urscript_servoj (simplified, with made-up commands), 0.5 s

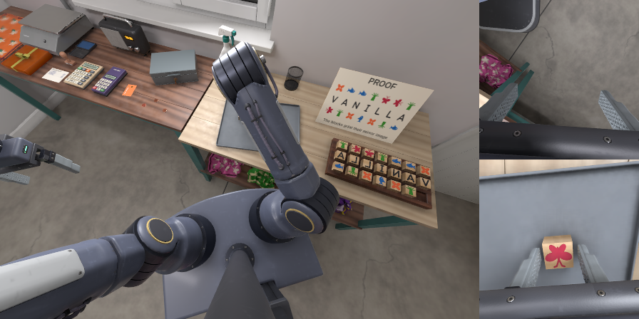R joints -33 66 -51 82 34 51 95, 552 -164 32, 0 0 -100, 92 -38 0, 49. L joints 26 -10 0 105 -18 76 -23, 289 413 294, 0 0 -100, 0 100 0, 110. Torso joints 427. Base. Head -14 66. Camera 30 -14 709, 39 -10 -91, -25 -97 0
right: servoj([-0.5702, 1.1602, -0.8891, 1.4261, 0.5886, 0.8828, 1.6508])
right: rq_move(141)
left: servoj([0.4624, -0.1688, 0.0014, 1.8281, -0.3192, 1.3344, -0.4088])
left: rq_move(0)
set_torso([0.427])
set_base([0.000, 0.000, 0.0000])
set_head([-0.2506, 1.1499])

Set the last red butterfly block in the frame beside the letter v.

right: servoj([-0.5696, 1.1616, -0.8881, 1.4270, 0.5893, 0.8803, 1.6512])
right: rq_move(183)
set_base([0.000, 0.000, -0.0001])
